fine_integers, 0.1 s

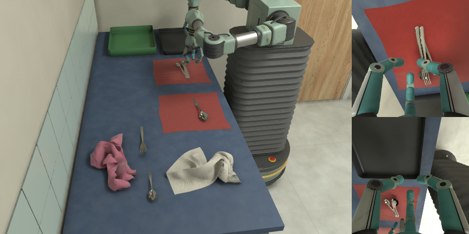R 402 -241 109, 0 1 -100, -87 49 0, 34, tips 0 -25 146, 22 12 146, -21 12 147. L 441 13 75, 1 0 -100, 95 31 1, 33, tips 0 25 146, 21 -12 146, -21 -13 146. Base. Camera 747 1569 874, -11 -79 -61, -99 13 0
40153,-24119,10925,-15897,27003,64,3388,0,-2520,14639,2162,1242,14647,-2150,1213,14652,44128,1338,7513,18453,25367,50,3347,0,2485,14630,2148,-1214,14623,-2128,-1251,14621,0,0,0

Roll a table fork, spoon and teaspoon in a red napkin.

39660,-22705,10480,-13840,28115,73,3445,0,-2496,14672,2159,1252,14671,-2216,1221,14698,43217,2703,7507,16302,26814,62,3405,0,2499,14620,2186,-1223,14635,-2154,-1278,14633,-5,-2,-3
